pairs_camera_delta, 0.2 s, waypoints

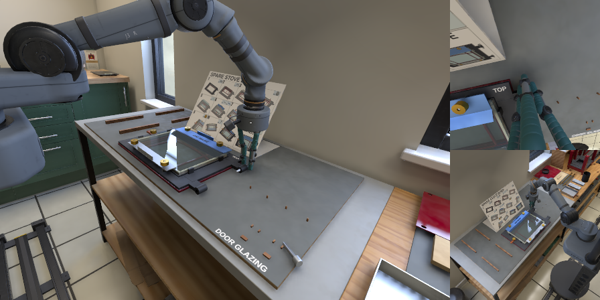R 82 47 752, -2 88 47, 97 13 -20, 18. Base. Camera 385, 7 -90 -43

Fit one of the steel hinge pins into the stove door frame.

position x=-1 y=+0 z=+0 rotation rx=-0.2 ry=+0.6 rz=+0.5 grip=+8 | base forward=+0 left=-1 turn_left=+0.0
